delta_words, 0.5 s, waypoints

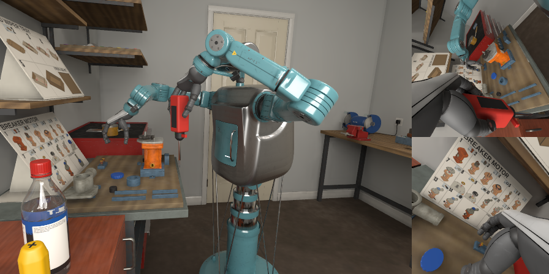R -372 225 1016, 0 100 0, -100 0 7, 64, tips 16 8 124, 21 87 126, 4 86 125. L -75 67 726, -28 93 -23, 63 0 -77, 36, tips 16 -21 124, 22 -72 126, 5 -72 125. Base. Camera 392, 1 19 98, 100 -3 0

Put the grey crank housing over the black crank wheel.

R right 1 near 1 tipaway 0 close 1t500500500i500500500m500500500 L right 1 up 1 near 1 tipaway 0 close 15t502473492i498519494m500508498 B502502618
